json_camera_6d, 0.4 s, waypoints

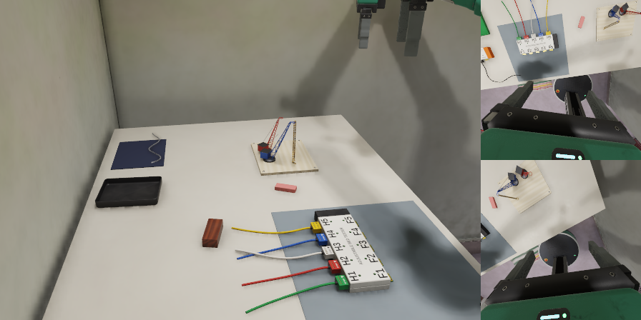R 320 -317 1130, 2 89 45, 22 -44 87, 110. L 295 -210 766, 2 89 45, 21 -44 87, 110. Base. Camera 528, -2 -89 -45
{"right": {"position": [0.320, -0.317, 1.130], "rotation": [-0.976, -0.076, 0.203, 0.216, -0.442, 0.871], "gripper": 0.110}, "left": {"position": [0.295, -0.210, 0.766], "rotation": [-0.977, -0.075, 0.202, 0.214, -0.442, 0.871], "gripper": 0.110}, "base": [0.000, 0.000, 0.000]}

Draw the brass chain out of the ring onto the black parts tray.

{"right": {"position": [0.315, -0.313, 1.128], "rotation": [-0.980, -0.067, 0.188, 0.198, -0.444, 0.874], "gripper": 0.069}, "left": {"position": [0.295, -0.211, 0.766], "rotation": [-0.977, -0.075, 0.202, 0.214, -0.442, 0.871], "gripper": 0.110}, "base": [0.000, 0.000, 0.000]}
